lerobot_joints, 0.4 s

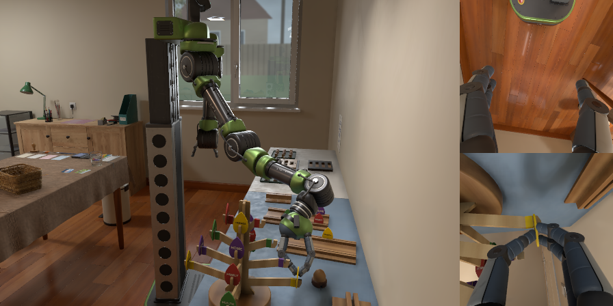R joints 48 38 46 -54 -92 -24, 407 -809 893, -2 -69 -72, 100 -7 4, 0, tips 0 -6 144, 12 7 146, -12 6 146. L joints 88 -27 133 -41 -103 -99, 17 421 887, 0 0 -100, -100 0 0, 126, tips 0 75 145, 12 -74 147, -12 -74 147. Torso joints 665. Base. Camera 273 -1616 1404, -5 97 -24, 100 5 0
{"right_j1.pos": 47.5, "right_j2.pos": 37.5, "right_j3.pos": 46.5, "right_j4.pos": -54.1, "right_j5.pos": -91.5, "right_j6.pos": -23.8, "right_grip.pos": 0, "right_thumb_x.pos": 0.0, "right_thumb_y.pos": -6.5, "right_thumb_z.pos": 144.0, "right_index_x.pos": 11.5, "right_index_y.pos": 7.0, "right_index_z.pos": 145.9, "right_middle_x.pos": -11.5, "right_middle_y.pos": 6.4, "right_middle_z.pos": 146.3, "left_j1.pos": 88.2, "left_j2.pos": -27.3, "left_j3.pos": 132.5, "left_j4.pos": -41.3, "left_j5.pos": -102.8, "left_j6.pos": -98.6, "left_grip.pos": 100, "left_thumb_x.pos": 0.0, "left_thumb_y.pos": 75.2, "left_thumb_z.pos": 145.4, "left_index_x.pos": 11.5, "left_index_y.pos": -74.1, "left_index_z.pos": 146.5, "left_middle_x.pos": -11.5, "left_middle_y.pos": -74.1, "left_middle_z.pos": 146.5, "t1.pos": 664.8, "forward.pos": 0.0, "left.pos": 0.0, "turn_left.pos": 0.0}

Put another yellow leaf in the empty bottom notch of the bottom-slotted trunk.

{"right_j1.pos": 47.6, "right_j2.pos": 37.8, "right_j3.pos": 45.4, "right_j4.pos": -53.9, "right_j5.pos": -91.0, "right_j6.pos": -23.2, "right_grip.pos": 0, "right_thumb_x.pos": 0.0, "right_thumb_y.pos": 20.6, "right_thumb_z.pos": 126.9, "right_index_x.pos": 11.5, "right_index_y.pos": -19.9, "right_index_z.pos": 129.0, "right_middle_x.pos": -11.5, "right_middle_y.pos": -21.4, "right_middle_z.pos": 129.5, "left_j1.pos": 88.1, "left_j2.pos": -27.3, "left_j3.pos": 132.6, "left_j4.pos": -41.3, "left_j5.pos": -102.9, "left_j6.pos": -98.6, "left_grip.pos": 100, "left_thumb_x.pos": 0.0, "left_thumb_y.pos": 75.2, "left_thumb_z.pos": 145.4, "left_index_x.pos": 11.5, "left_index_y.pos": -74.1, "left_index_z.pos": 146.5, "left_middle_x.pos": -11.5, "left_middle_y.pos": -74.1, "left_middle_z.pos": 146.5, "t1.pos": 664.7, "forward.pos": 0.0, "left.pos": 0.0, "turn_left.pos": 0.0}
